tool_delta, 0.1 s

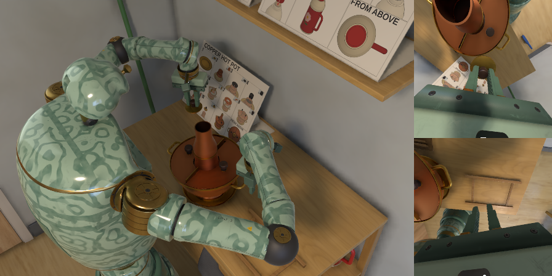R 74 1061 796, 1 100 1, 82 0 -57, 19. L -118 978 1129, 1 100 0, -95 1 30, 21. Base. Camera 1309, -5 72 70, 100 7 0

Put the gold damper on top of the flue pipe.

R500500500 L536480462500501500479 B500500500
